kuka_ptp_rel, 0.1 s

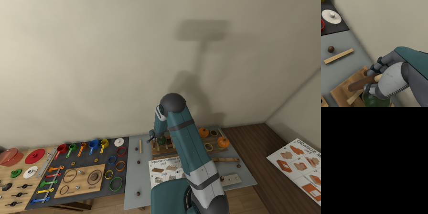R joints -21 46 119 -15 0, 502 190 210, -13 -5 -99, 92 36 -14, 16, tips 15 31 124, 24 62 125, 7 63 125. Torso joints 936. Base. Camera 22 167 1033, 73 -6 -68, -8 -100 0

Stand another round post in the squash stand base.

PTP_REL {A1 -0.18, A2 0.47, A3 0.82, A4 -2.72, A5 -1.02}
GRIP(1.8)
